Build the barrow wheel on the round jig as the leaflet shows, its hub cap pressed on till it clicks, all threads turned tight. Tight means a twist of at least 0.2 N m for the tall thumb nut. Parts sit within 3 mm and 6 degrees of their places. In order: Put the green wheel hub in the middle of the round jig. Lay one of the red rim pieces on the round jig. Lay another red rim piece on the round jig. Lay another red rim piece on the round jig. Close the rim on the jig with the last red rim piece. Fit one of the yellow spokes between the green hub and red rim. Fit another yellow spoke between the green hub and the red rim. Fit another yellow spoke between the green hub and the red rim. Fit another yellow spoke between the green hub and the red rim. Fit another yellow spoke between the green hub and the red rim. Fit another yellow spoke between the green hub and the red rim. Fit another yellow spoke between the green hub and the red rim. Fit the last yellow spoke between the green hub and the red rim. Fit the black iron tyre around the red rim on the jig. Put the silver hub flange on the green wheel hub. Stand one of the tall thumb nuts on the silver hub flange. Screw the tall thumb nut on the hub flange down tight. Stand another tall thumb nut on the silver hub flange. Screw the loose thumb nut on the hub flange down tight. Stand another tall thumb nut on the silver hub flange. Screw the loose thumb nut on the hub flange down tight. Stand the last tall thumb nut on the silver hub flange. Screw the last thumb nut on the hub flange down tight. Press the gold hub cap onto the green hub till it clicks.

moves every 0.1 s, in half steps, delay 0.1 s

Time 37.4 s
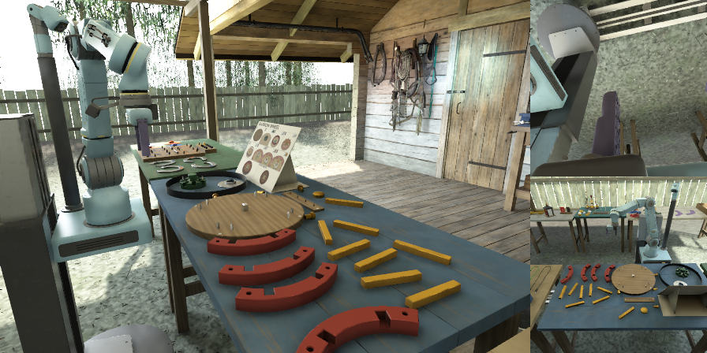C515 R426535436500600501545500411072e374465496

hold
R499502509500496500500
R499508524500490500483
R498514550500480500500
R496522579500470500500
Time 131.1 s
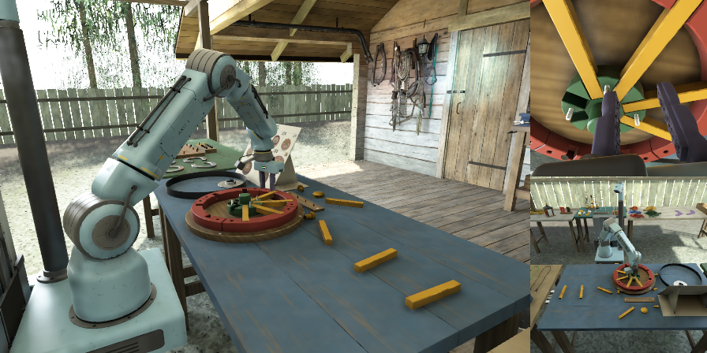C515 R497584510500600500573500432033e469491445

R562504399500508500500
R562502399500508500500
R562502399500508500500
R560504400500508500500
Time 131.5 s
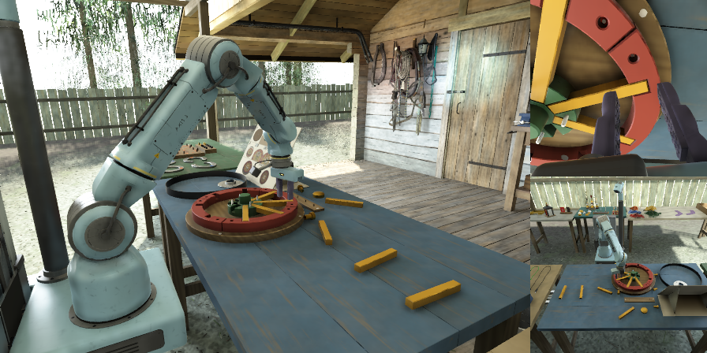C515 R511584487500600501569500427033e473486432

R560504400498508501500e522496442
R563502396498508501500
R561504397500508500500
R561504397500508500500
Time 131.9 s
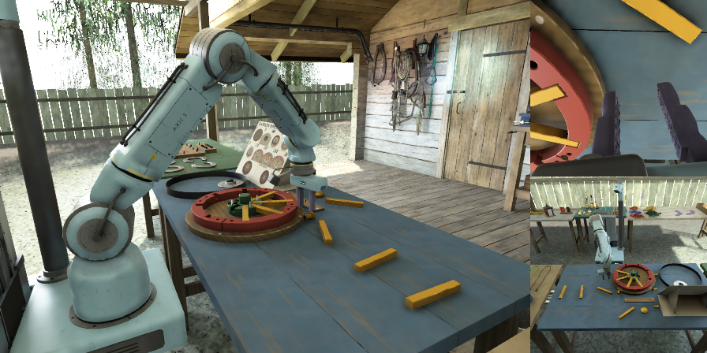C515 R526585462500600500563500423033e479485416

R561502397500508500500
R560504400500508500500
R563504396500510500500
R559506404500508500500
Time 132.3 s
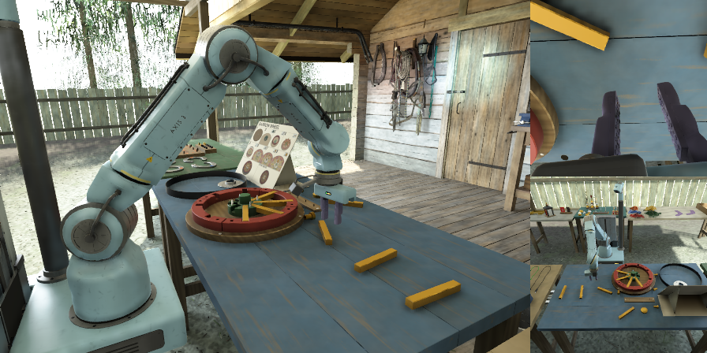C515 R540586440500600501558501419033e483487405

R550514418500506500500
R536520439500506500500
R521522466
R508516488
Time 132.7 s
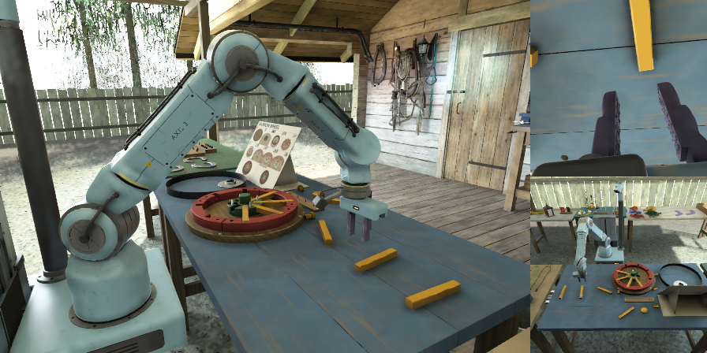C515 R550589424499600501554501416033e488491399

R501508497
hold
hold
hold
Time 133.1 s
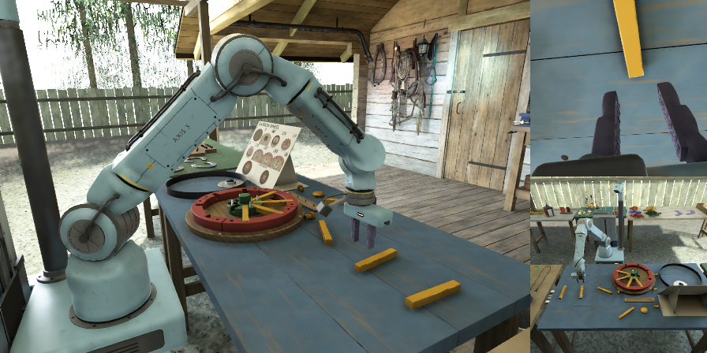C515 R550590423499600501554501416033e489491398

R508510503
R516522509
R527536513497500499500
R531544514
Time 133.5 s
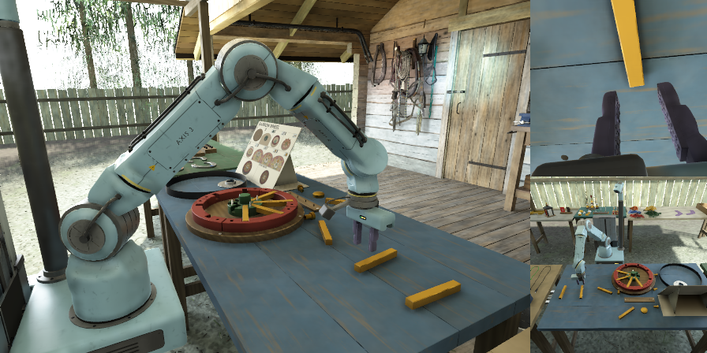C515 R554595424500600500554500416033e492495400

R527546509500502500500
R518542502
R508532499
R504524499500500500467
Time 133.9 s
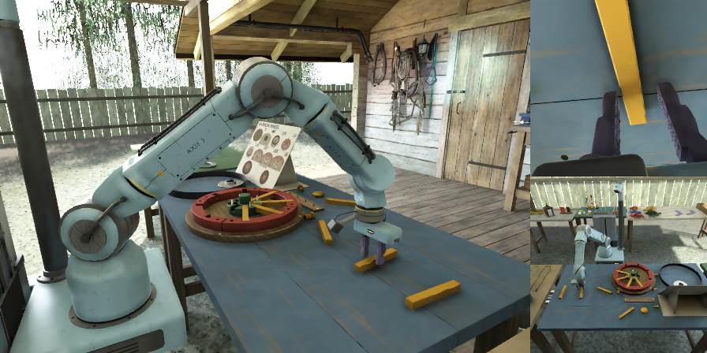C515 R558603425500600500554500416033e497501401

hold
R500504500
hold
hold
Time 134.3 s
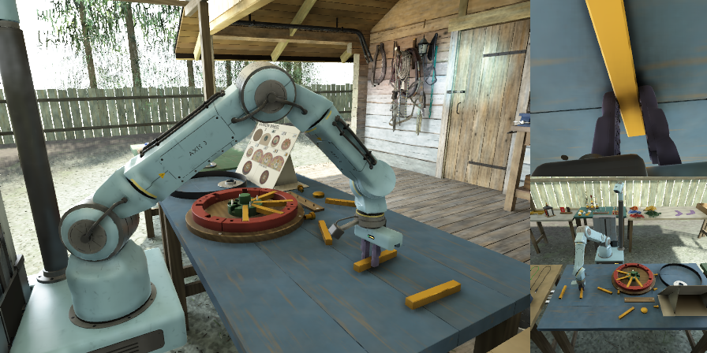C515 R558605425500600500554500416017e499503402

hold
R500498500
R498484501
R496468506500498500500
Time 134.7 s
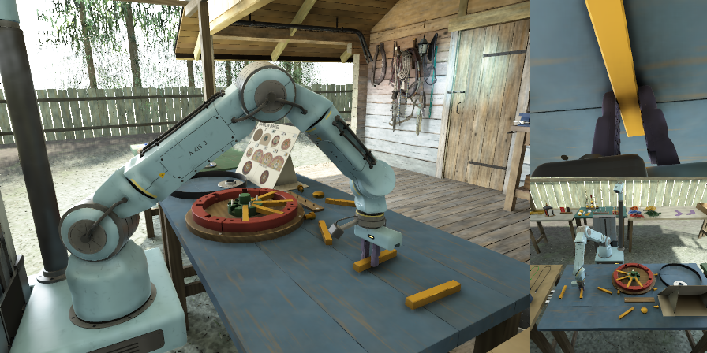C515 R558605425499600500554500416017e499503402

R481456522500492500500
R466450545500486500500e468462510
R447458568500480500500e466462522
R433472582500476500500e466466533
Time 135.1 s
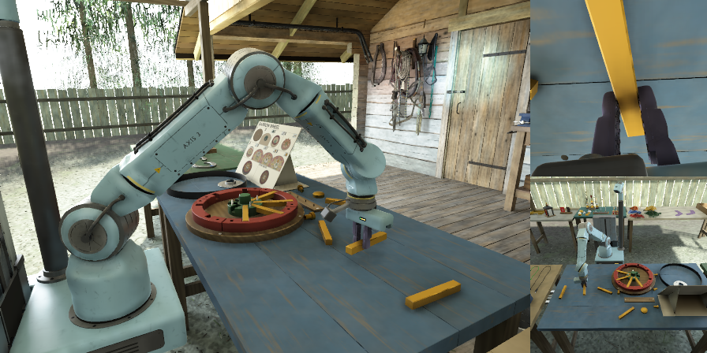C515 R551594434500600500562500421017e492495404

R426482591500474500500e466470539
R426482591500472500500e467476541
R427482593500472500500e468480540
R428482590500472500500
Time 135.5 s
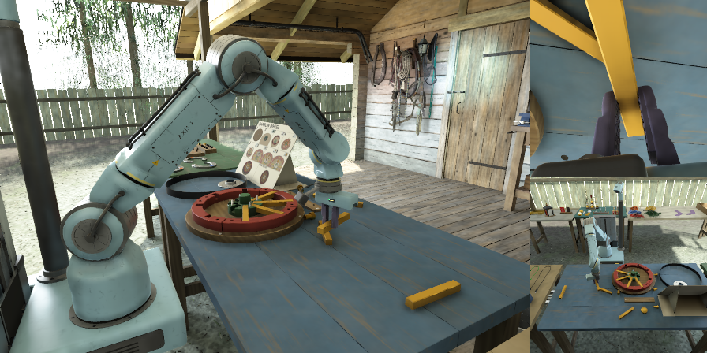C515 R534590455500600500577500436017e484489413

R429482588500472500500
R427482593500472500500
R427482593499472503500
R427480593501472502500
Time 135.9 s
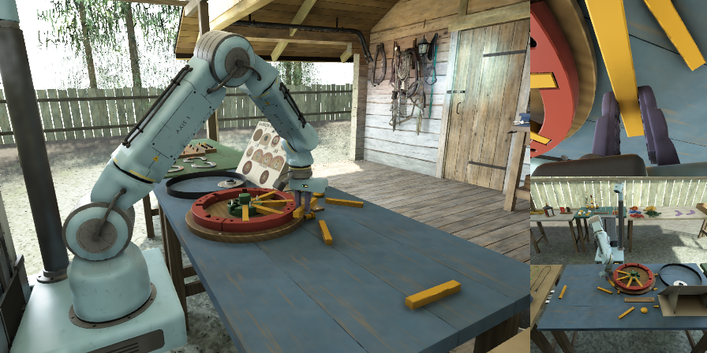C515 R518586474500600499589500454017e478486422

R427480593500472500500
R428482590500474500500
R425484594500472500500
R426484591500472500500
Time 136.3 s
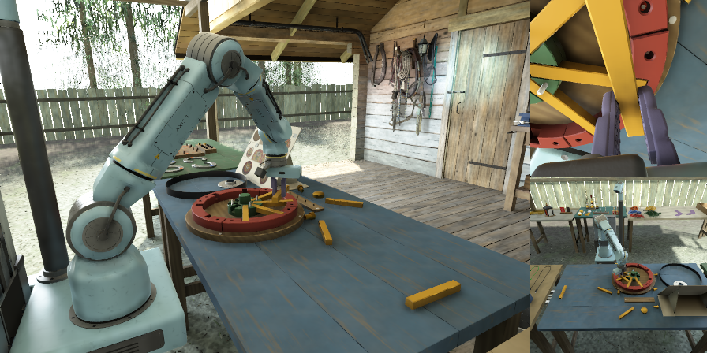C515 R501582494500600499596500474017e472486433

R426482591500472500500
R427480593501472502500
R428482590501472502500
R431488587500474500500
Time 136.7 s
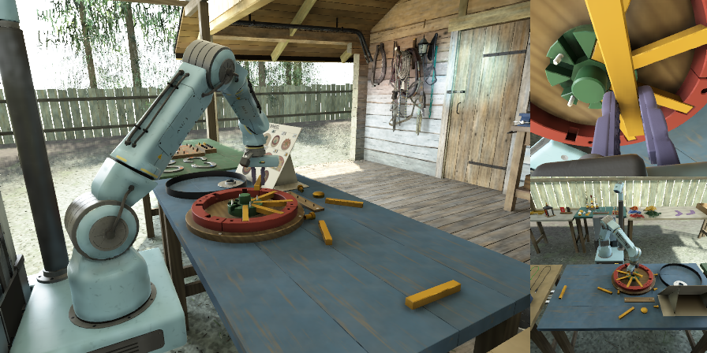C515 R487579512499600499600501492017e468488441

R445504569500480500500e490526547
R461526548500486500500e499528537
R482546524
R494556507502498499500
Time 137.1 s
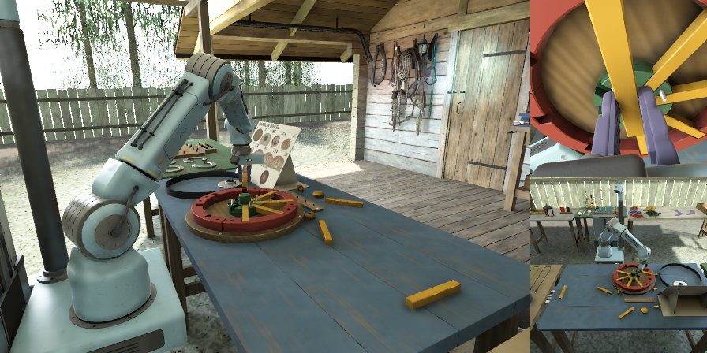C515 R476583525500600499600500506017e466495453

R500548500
R502530499
R500514500
hold
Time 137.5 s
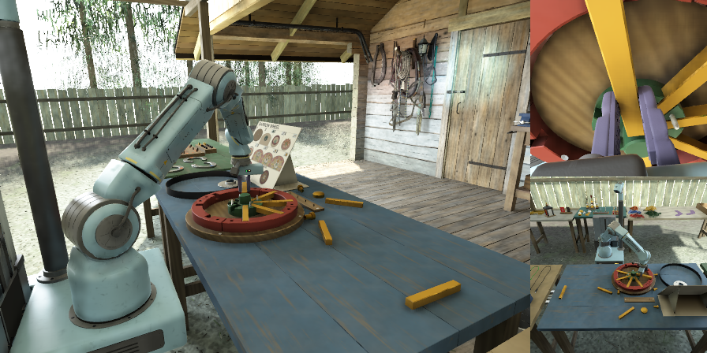C515 R476591525500600500600500506017e467498455

hold
R499500498
R501502497
R501506497500498500500
R501510497
R499510498
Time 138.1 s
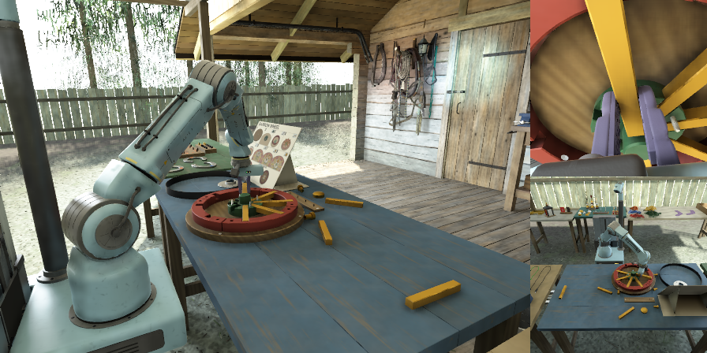C515 R476591525500600500600500507017e467498455

R500510500
R500512500
R502514499
R502512499
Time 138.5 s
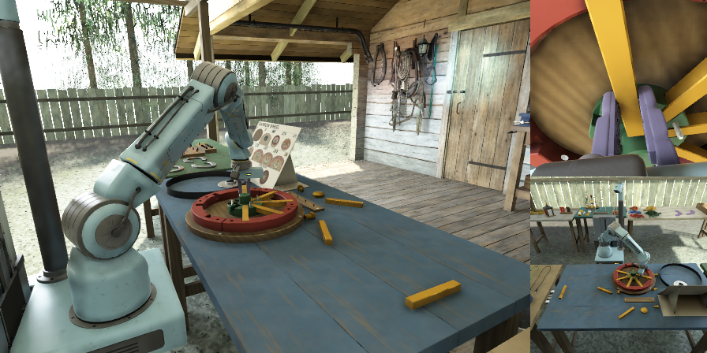C515 R476594525500600500600500508017e468499456

R500510500
R499512498
R500510500
R500508500
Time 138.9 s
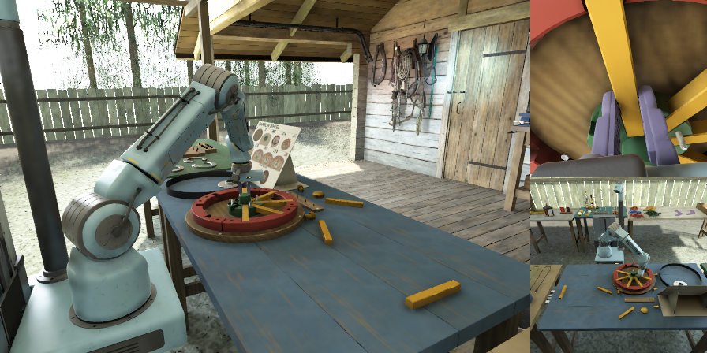C515 R476597525500600500600500508017e468501457

R500506500
hold
hold
R500500500
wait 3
R500500500500500500510
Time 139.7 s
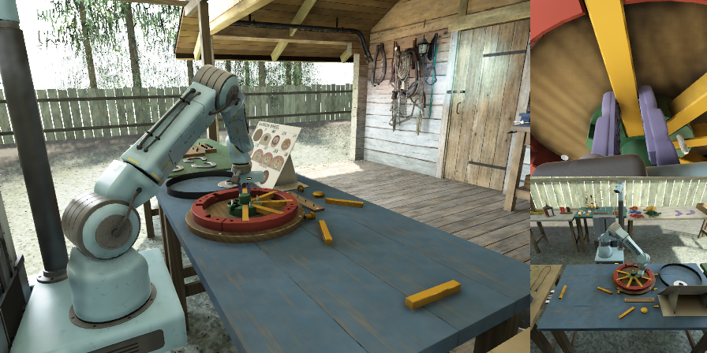C515 R476597525500600500600500507017e468501457

hold
hold
hold
R500498500
R498484501
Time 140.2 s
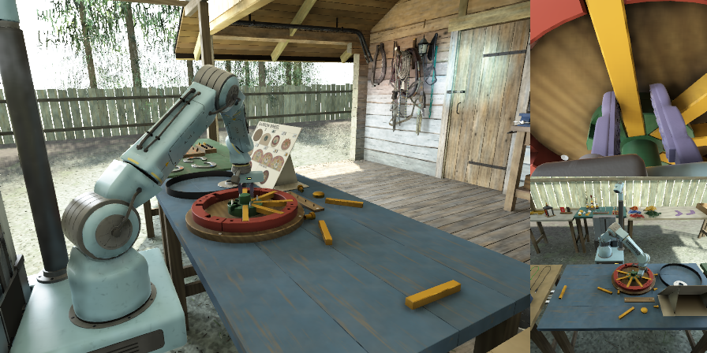C515 R476597525500600500600500507027e468501457

R497464499500500500506
R500434494500502500500
R509420484500504500500
R525434460500510500500
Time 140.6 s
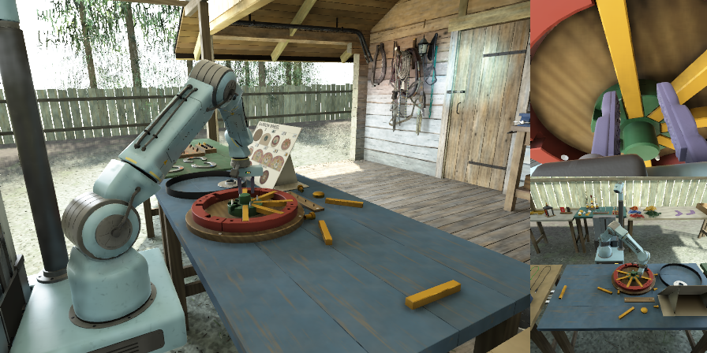C515 R476586524500600500600500506033e466494452

R542464437500516500500
R557486416500522500500
R564500404500524500500
R567504401498526501500
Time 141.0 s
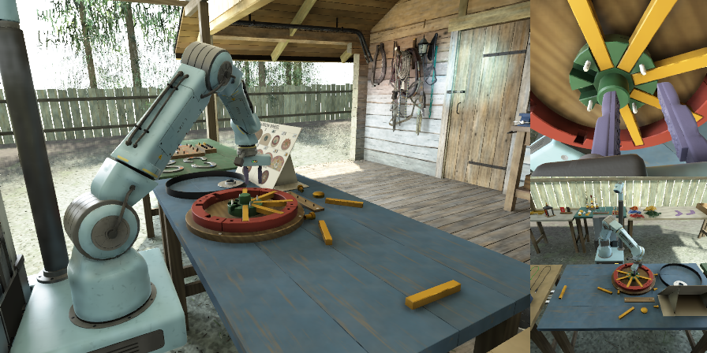C515 R486579509500600500600500493033e467486439

R565504402498526501500
R567504401500526500500
R567504401500524500500
R567506401500524500500e517490444
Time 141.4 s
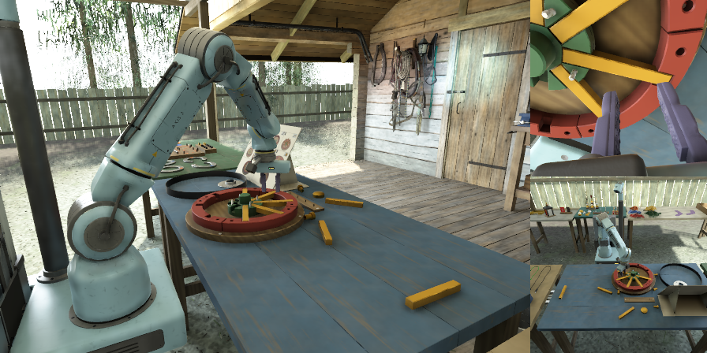C515 R499580490500600500597500475033e469483429

R567504401500526500500e517492444
R565504402500526500500e515496449
R566504404500524500500
R567504401500526500500
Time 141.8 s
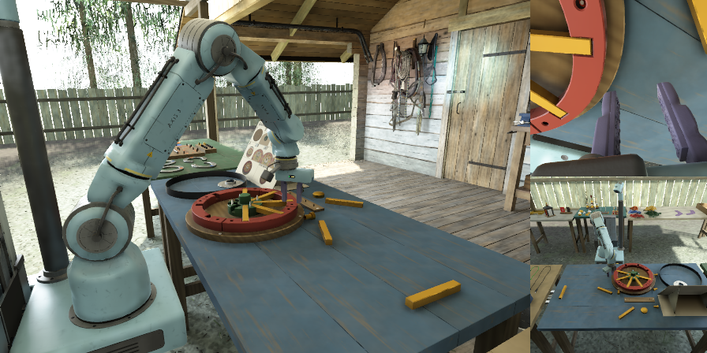C515 R516581466500600500589500455033e473481415

R567504401500526500500
R565504402499526498500
R567504401499524498500
R567506401500524500500
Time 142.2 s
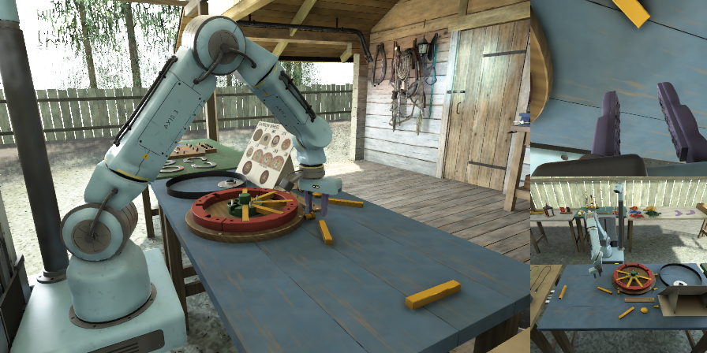C515 R531582444500600500579500438033e477482405

R565506402500526500500
R567504401498526501500
R566504404498524501500
R566506404500524500500
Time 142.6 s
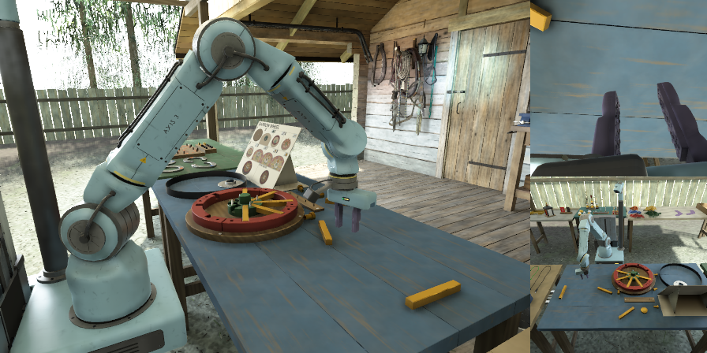C515 R544583425500600500567500426033e482485399

R565504402500526500500
R565504402500526500500
R561508408499524498500e535536457
R551516422499520498500
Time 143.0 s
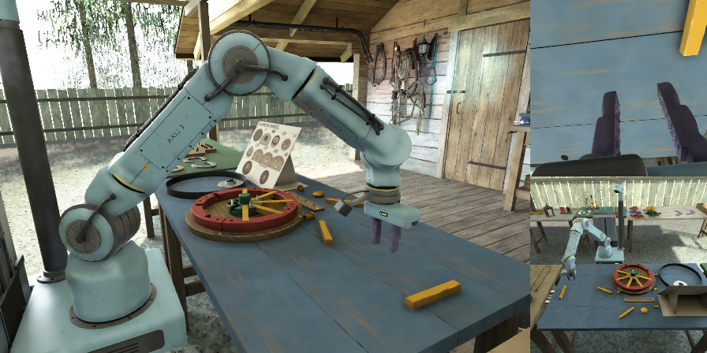C515 R560584401499600500550500413033e491494388

R540526442500514500500
R521528470500508500500
R506522489
hold
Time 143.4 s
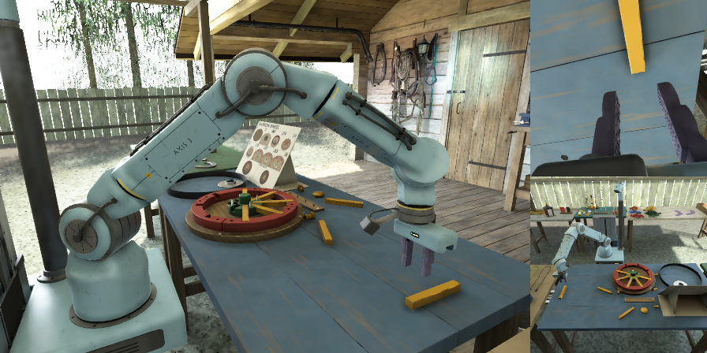C515 R567589390500600500541500409033e496500384

hold
hold
R508510503
R517522504
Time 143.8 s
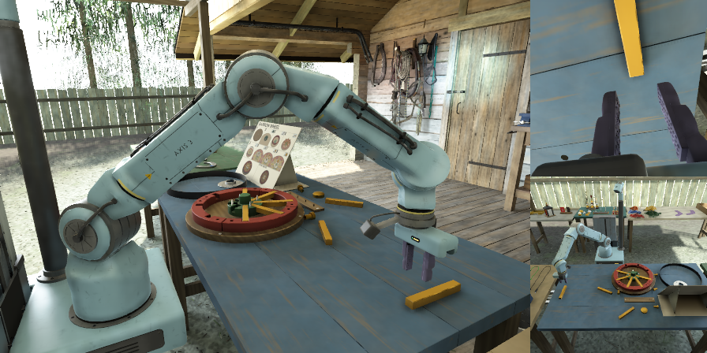C515 R567590390500600500541500409033e497501384

R526536507
R533544507
R527548504500502500500
R517542500
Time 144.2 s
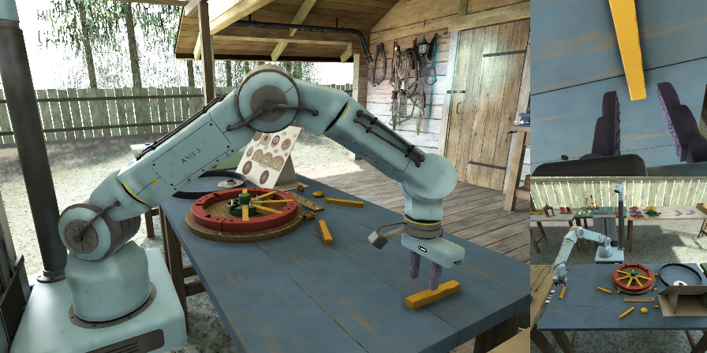C515 R573597392500600500541500409033e501507385

R508532499
R504524499502500499467
R501512497
R499504498500500500500
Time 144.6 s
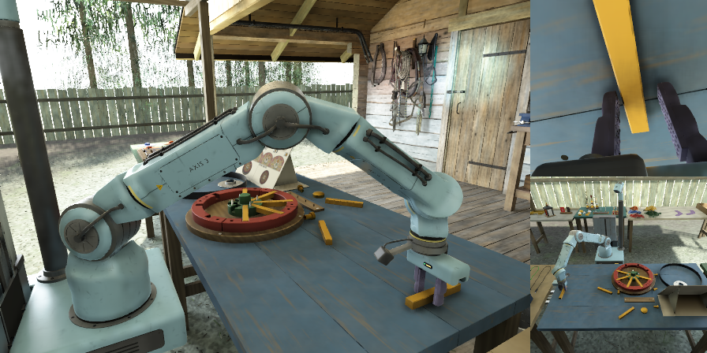C515 R575605391500600501541501409031e505513385

hold
hold
hold
R500496500
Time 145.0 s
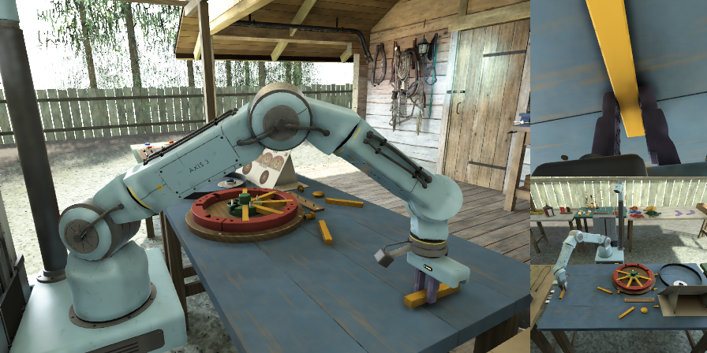C515 R575606391500600501541501409017e505513385

R498484501
R493470505
R474460521500498500500
R453456540500494500500
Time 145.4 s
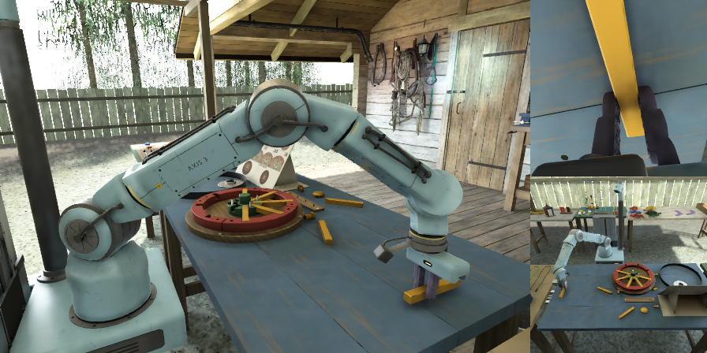C515 R574602392500600501541501409017e504511385

R433466558500492500500
R417480569500490500500
R409486576500490500500
R409486576500490500500
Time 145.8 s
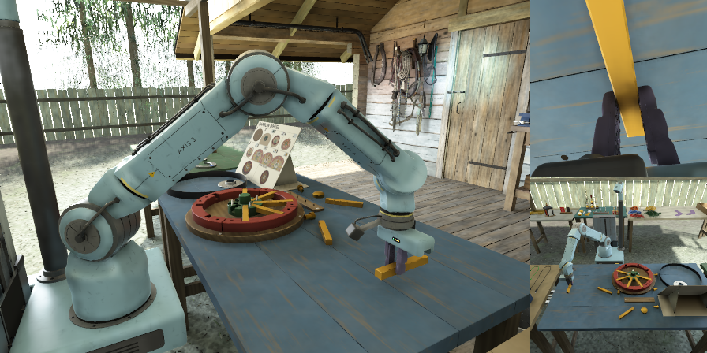C515 R560595403500600501546500411017e494497390

R411486575501490502500
R411486573499490503500
R409486574500492500500
R409486576500492500500
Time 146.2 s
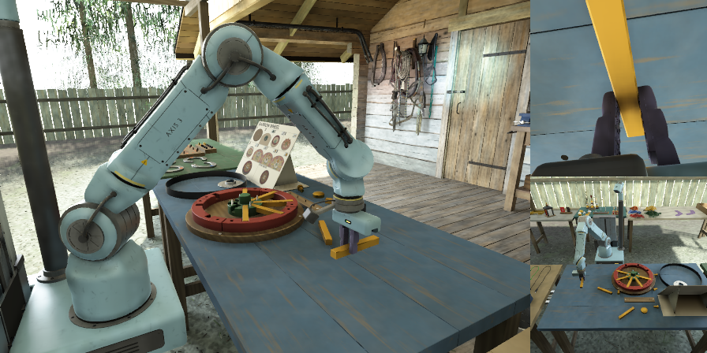C515 R538592422500600500553500415017e481484400

R409486576501490502500
R413488575501490502500
R412486573500490500500e455476528
R411486575500490500500
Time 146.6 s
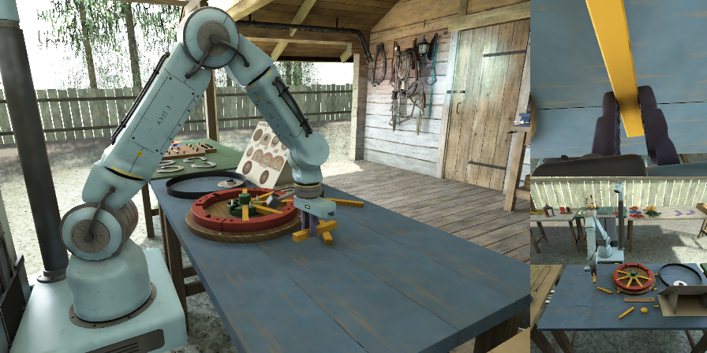C515 R518589438500600500559500419017e470477408

R409486576500490500500
R411488575500490500500
R411486573500490500500
R412486573501490502500
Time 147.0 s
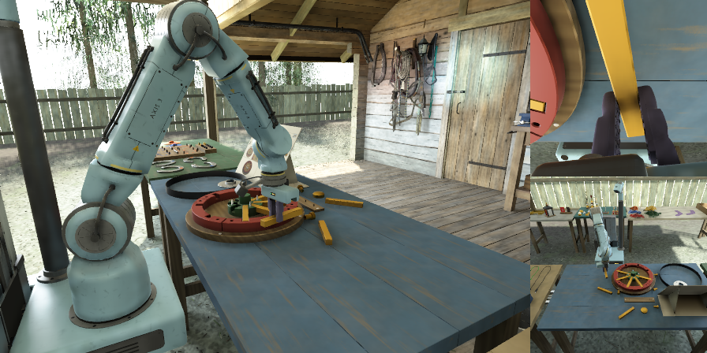C515 R500586453500600500564500423017e462474414

R411488575501490502500
R411488575500492500500
R409486576500490500500
R411488573500490500500
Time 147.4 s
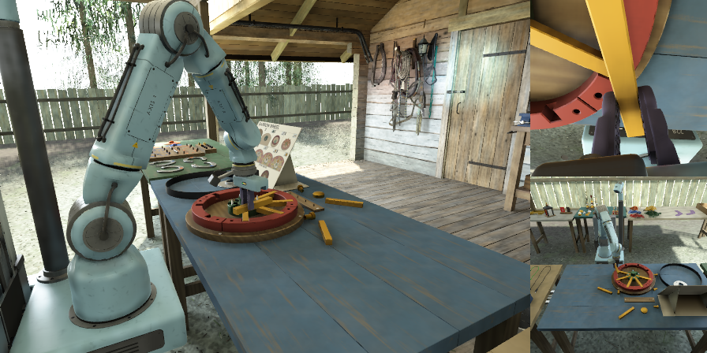C515 R477583471500600500570500429017e451471423

R419494568501492502500
R426502563501492502500
R452522542500494500500
R476540520
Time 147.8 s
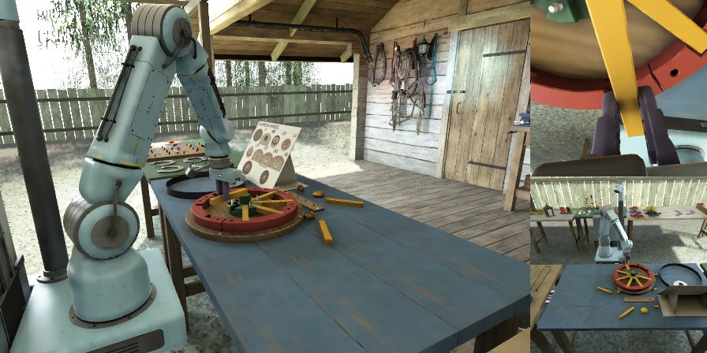C515 R460583485500600500575500433017e447473431

R490540508
R496528501
R500514500
hold
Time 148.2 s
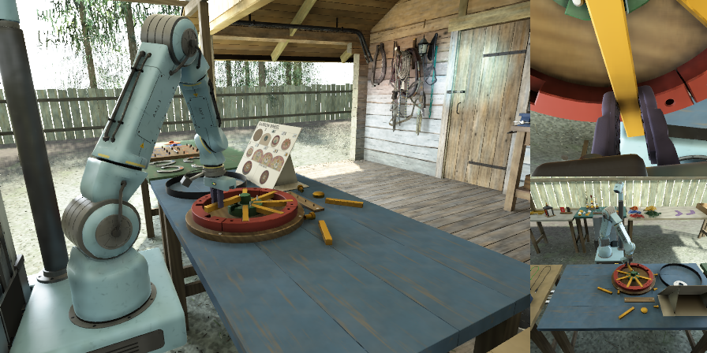C515 R458590486500600500575500434017e449476436

hold
hold
R502500499
R501504497500498500500
R501508497
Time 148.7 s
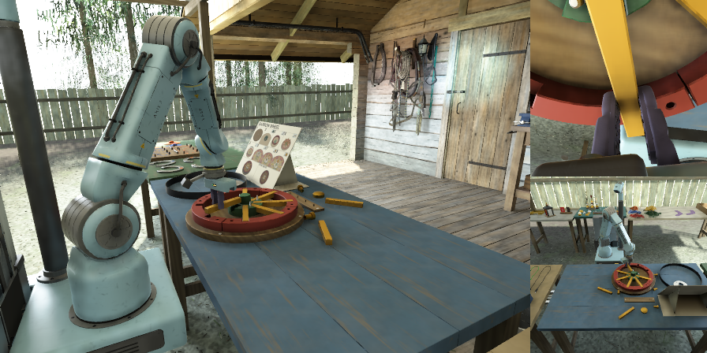C515 R458590486500600500575500434017e450476436

R502510499500498500500
R500510500
R500510500
R500510500
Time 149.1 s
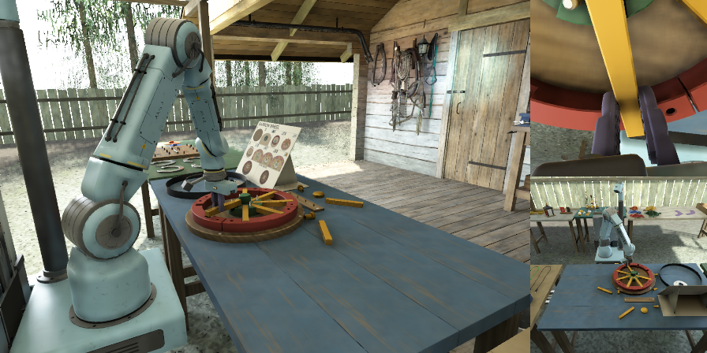C515 R458592486500600500576500435017e450476437

R500510500
R500510500
R500510500
R500510500
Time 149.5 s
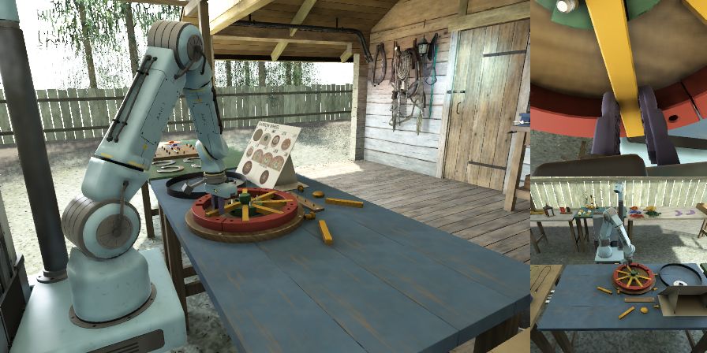C515 R458595486500600500576500435017e451478439

R500510500
R500510500
R500510500
hold
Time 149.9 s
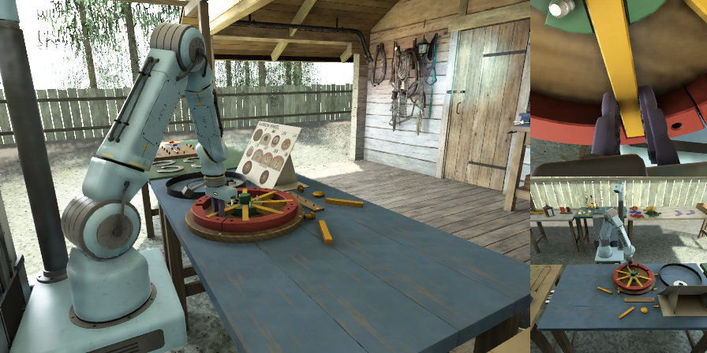C515 R458597486500600500576500435017e452479440

R499504498
hold
hold
R500500500
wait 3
R500500500500500500510
hold
hold
